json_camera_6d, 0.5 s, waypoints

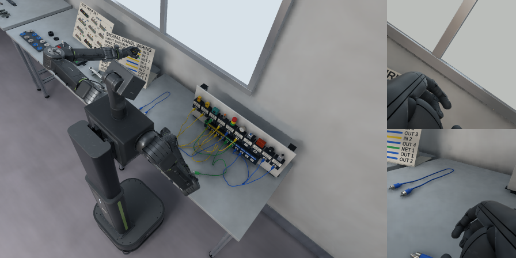R -222 35 1623, -64 25 73, 39 -70 59, 14, tips 14 21 90, 14 58 92, 5 36 63, -9 34 55, -18 33 50. L -330 -460 1554, 92 32 24, -11 79 -61, 14, tips 14 -21 91, 14 -58 91, 5 -37 62, -8 -33 56, -18 -33 50. Base. Camera 1390, 13 -60 -79
{"right": {"position": [-0.222, 0.035, 1.623], "rotation": [-0.661, -0.663, -0.351, 0.392, -0.704, 0.592], "gripper": 0.014, "thumb": [0.014, 0.021, 0.090], "index": [0.014, 0.058, 0.092], "middle": [0.005, 0.036, 0.063], "ring": [-0.009, 0.034, 0.055], "little": [-0.018, 0.033, 0.050]}, "left": {"position": [-0.330, -0.460, 1.554], "rotation": [0.378, -0.532, -0.758, -0.114, 0.786, -0.608], "gripper": 0.014, "thumb": [0.014, -0.021, 0.091], "index": [0.014, -0.058, 0.091], "middle": [0.005, -0.037, 0.062], "ring": [-0.008, -0.033, 0.056], "little": [-0.018, -0.033, 0.050]}, "base": [0.000, 0.000, 0.000]}

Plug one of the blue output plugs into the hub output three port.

{"right": {"position": [-0.227, 0.051, 1.643], "rotation": [-0.662, -0.663, -0.349, 0.394, -0.704, 0.591], "gripper": 0.014, "thumb": [0.015, 0.020, 0.091], "index": [0.014, 0.058, 0.092], "middle": [0.005, 0.037, 0.063], "ring": [-0.009, 0.034, 0.055], "little": [-0.017, 0.033, 0.050]}, "left": {"position": [-0.330, -0.460, 1.554], "rotation": [0.377, -0.531, -0.759, -0.115, 0.786, -0.607], "gripper": 0.014, "thumb": [0.014, -0.021, 0.091], "index": [0.014, -0.059, 0.091], "middle": [0.005, -0.037, 0.062], "ring": [-0.008, -0.033, 0.056], "little": [-0.018, -0.033, 0.049]}, "base": [0.000, 0.000, 0.000]}
